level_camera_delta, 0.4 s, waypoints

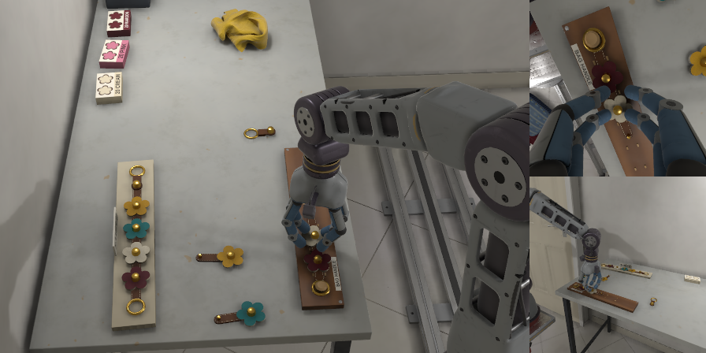R 90 938 754, -3 99 -12, -97 0 24, 18, tips 18 -17 147, 18 17 147, -18 17 146, -18 -17 146. Base. Camera 978, 0 72 69, 100 -1 0

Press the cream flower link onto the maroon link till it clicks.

R501505498500500500501t500499500i500499500m500500500r500500500 B500500500
